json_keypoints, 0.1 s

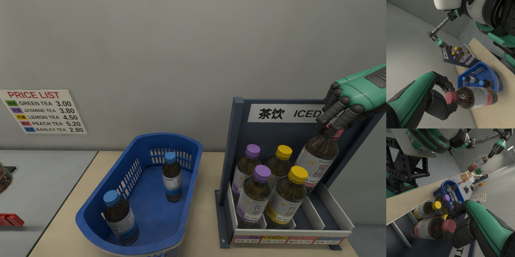R 441 -297 378, 24 7 -97, -27 96 0, 25, tips 15 26 124, 23 66 125, 6 66 126, -10 43 56, -22 42 51. L 305 324 562, 43 6 -90, -16 99 -1, 24, tips 14 -29 124, 23 -66 125, 4 -68 125, -10 -43 56, -22 -42 50. Base. Head 0 28. Camera 149 0 590, 82 0 -58, 0 -100 0
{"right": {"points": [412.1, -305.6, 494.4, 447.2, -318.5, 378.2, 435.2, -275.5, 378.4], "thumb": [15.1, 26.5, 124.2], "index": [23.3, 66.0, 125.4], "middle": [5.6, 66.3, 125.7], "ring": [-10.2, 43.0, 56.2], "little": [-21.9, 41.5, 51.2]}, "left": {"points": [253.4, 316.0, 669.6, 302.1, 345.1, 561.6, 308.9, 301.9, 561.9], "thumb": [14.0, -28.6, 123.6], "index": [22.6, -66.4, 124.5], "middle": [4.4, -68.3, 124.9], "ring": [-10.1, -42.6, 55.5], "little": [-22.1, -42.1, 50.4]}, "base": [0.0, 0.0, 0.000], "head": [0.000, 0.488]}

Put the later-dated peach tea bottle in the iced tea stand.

{"right": {"points": [413.4, -305.6, 488.0, 446.4, -311.3, 371.9, 438.4, -282.7, 372.0], "thumb": [17.5, 53.6, 115.1], "index": [22.1, 51.8, 121.2], "middle": [5.4, 51.5, 119.6], "ring": [-10.7, 42.6, 55.6], "little": [-21.3, 40.7, 51.4]}, "left": {"points": [251.6, 316.1, 671.4, 301.7, 337.8, 563.5, 306.2, 309.2, 563.7], "thumb": [16.0, -65.6, 106.6], "index": [20.6, -46.7, 117.5], "middle": [5.4, -45.3, 113.8], "ring": [-10.6, -42.1, 56.0], "little": [-21.5, -41.3, 50.9]}, "base": [-0.2, -0.2, 0.000]}
